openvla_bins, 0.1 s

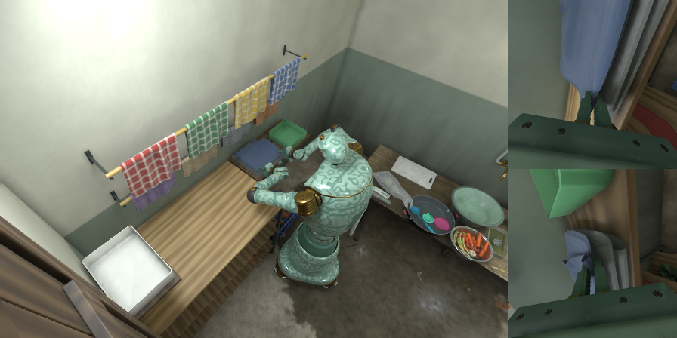R 189 -120 1975, -66 -12 74, 34 83 45, 9. L 45 1 1867, -65 -13 75, 35 82 45, 7. Base. Camera 2275, 4 -65 -76

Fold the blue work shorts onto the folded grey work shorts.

129 129 127 125 128 128 55 130 129 127 126 130 126 39 128 128 128
